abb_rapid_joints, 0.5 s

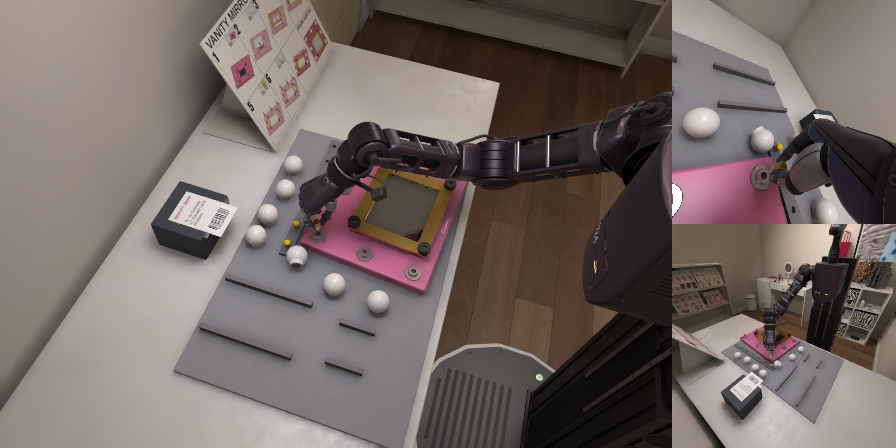R joints 37 16 -28 86 -142 75 169, 568 -57 81, 0 0 -100, 77 64 0, 1, tips 12 30 104, 13 49 105, 6 38 52, -9 35 47, -18 35 43. Torso joints 700. Base. Camera 374 517 943, 15 -55 -82, -95 -32 4
MoveAbsJ [37.0,15.7,-28.4,85.8,-142.1,75.4,168.6], vmax, fine, tool0;
g_MoveTo 1.2;
Set_thumb [12.4,29.7,104.1];
Set_index [13.2,49.3,105.0];
Set_middle [5.7,37.8,52.4];
Set_ring [-8.8,35.4,47.4];
Set_little [-18.2,35.0,43.0];
Set_torso [700.1];
Set_base [0.0,0.0,0.0];

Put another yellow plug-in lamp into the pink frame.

MoveAbsJ [34.0,16.4,-28.1,87.3,-143.0,71.1,167.6], vmax, fine, tool0;
g_MoveTo 0.1;
Set_thumb [14.4,46.7,97.9];
Set_index [16.1,33.1,98.6];
Set_middle [5.7,37.7,52.3];
Set_ring [-8.5,35.2,47.6];
Set_little [-17.8,35.0,42.9];
Set_base [0.1,-0.1,0.0];
